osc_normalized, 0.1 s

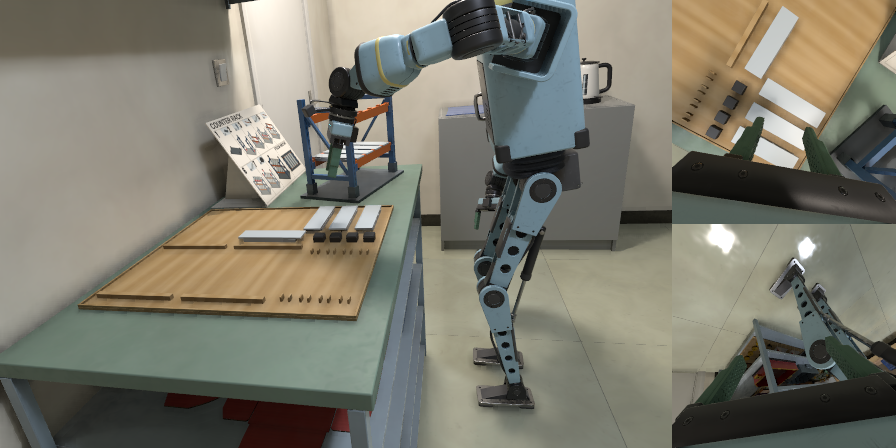R 28 -335 513, 17 52 -84, -77 60 22, 110. L 475 458 998, 28 9 -96, 30 -95 0, 54. Base. Camera 196 1519 1271, 24 -90 -36, -97 -22 -10

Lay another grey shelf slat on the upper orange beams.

[0.000, 0.000, 0.000, 0.000, 0.000, 0.000, -1.00, 0.075, 0.105, -0.070, -0.003, -0.008, -0.080, 0.01, 0.000, 0.000, 0.000]
